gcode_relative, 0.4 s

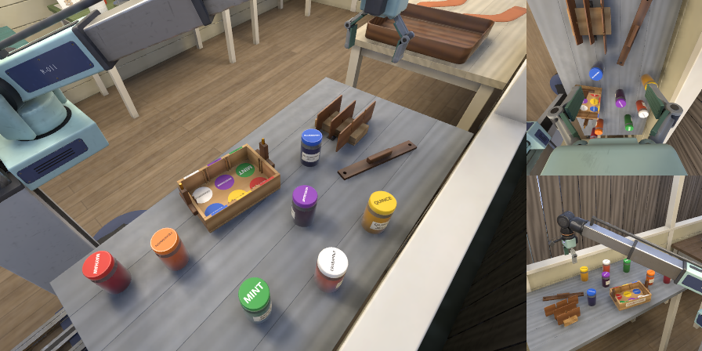R 594 -694 320, 0 0 -100, 0 -100 0, 96. Base. Camera 10 -925 621, 46 46 -76, 66 -75 -6

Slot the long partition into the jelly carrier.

G91 G1 X36.1 Y17.4 Z-26.0 A0.0 B0.0 C0.0 S56.0
M100 (base) 0.4 0.1 0.0
